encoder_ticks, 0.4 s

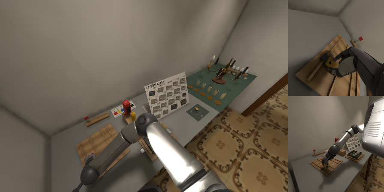R joints 85 -15 60 99 39 66 -76, 312 242 848, 0 0 -100, 84 54 0, 14, tips 13 20 104, 13 58 105, 5 37 62, -8 34 55. Torso joints 826. Base. Camera 132 -15 1505, 72 -13 -68, -17 -98 0
3016,1876,2733,3173,2490,2797,1178,14,13,20,104,13,58,105,5,37,62,-8,34,55,826,0,0,2048

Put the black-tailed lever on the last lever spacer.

3015,1876,2733,3172,2490,2796,1178,0,13,29,103,14,51,104,6,37,58,-8,34,51,826,0,0,2048
